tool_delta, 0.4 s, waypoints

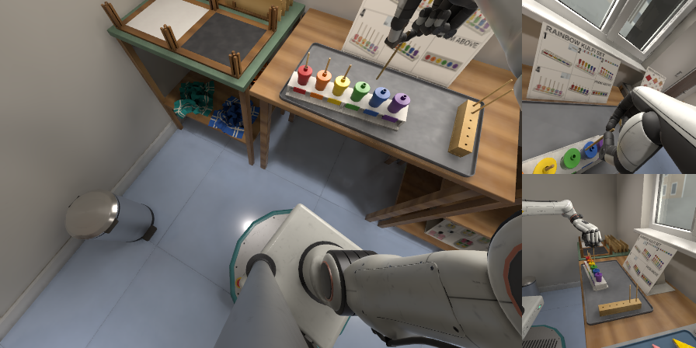R 346 315 465, 11 99 4, 92 -12 37, 0, tips 25 54 154, 26 77 157, 9 62 95, -14 59 85, -31 58 78. Base. Camera 550, 0 93 37, 100 0 0

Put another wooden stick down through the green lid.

R515479508501501499500t501503499i500498499m500500501r500500500l501500500 B500500500
